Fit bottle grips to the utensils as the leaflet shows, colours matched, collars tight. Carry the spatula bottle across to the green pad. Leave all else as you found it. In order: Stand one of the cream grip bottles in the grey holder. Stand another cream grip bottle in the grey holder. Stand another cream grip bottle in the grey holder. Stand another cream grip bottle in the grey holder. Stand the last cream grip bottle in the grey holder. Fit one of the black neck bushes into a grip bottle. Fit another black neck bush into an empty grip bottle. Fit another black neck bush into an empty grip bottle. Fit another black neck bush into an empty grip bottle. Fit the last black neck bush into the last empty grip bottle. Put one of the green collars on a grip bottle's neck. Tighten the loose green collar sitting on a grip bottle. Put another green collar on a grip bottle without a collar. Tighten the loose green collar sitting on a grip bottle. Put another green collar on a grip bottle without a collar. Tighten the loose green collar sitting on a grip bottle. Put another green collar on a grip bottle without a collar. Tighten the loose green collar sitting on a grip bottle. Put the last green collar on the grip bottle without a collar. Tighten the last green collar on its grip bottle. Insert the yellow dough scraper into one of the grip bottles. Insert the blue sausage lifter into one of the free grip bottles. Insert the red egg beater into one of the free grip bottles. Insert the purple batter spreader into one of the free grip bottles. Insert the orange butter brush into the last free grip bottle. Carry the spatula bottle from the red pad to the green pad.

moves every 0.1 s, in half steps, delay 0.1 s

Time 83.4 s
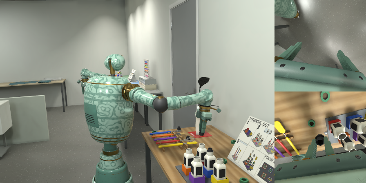C509 R592624609483599498517501401023e530574601 L373601868500600500437500577110e436563838

R476506420497500506500e480480488 Le500498500
R483516441e487484493
R488520463
R495514482
hold
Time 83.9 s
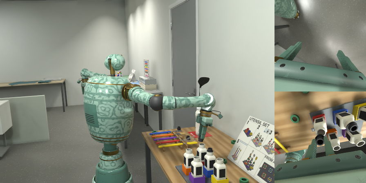C509 R588628596480598497517500401023e527572599 L373601868500600500437500577110e436563838

hold
hold
R507510501497500515500
R513518499496500525500
R514518501496498521500
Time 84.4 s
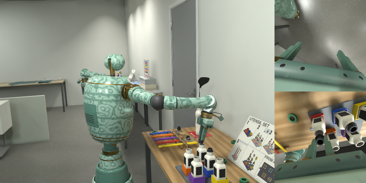C509 R590630596471596496517500401023e534570603 L373601868500600500436500577110e436563838

R507512501497498511500
R503504501499500503500
R505500502501500497500
R504500500502500487500
R497502499503500477500
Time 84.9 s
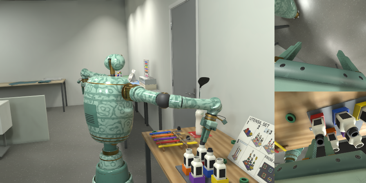C509 R592632596472596495517500402023e536570604 L373601868499600500437500577110e436563838

R492506498505500468500
R489510497507500464500
R490514499507500467500e425542473
R494514501506500474500
R498510501505500484500
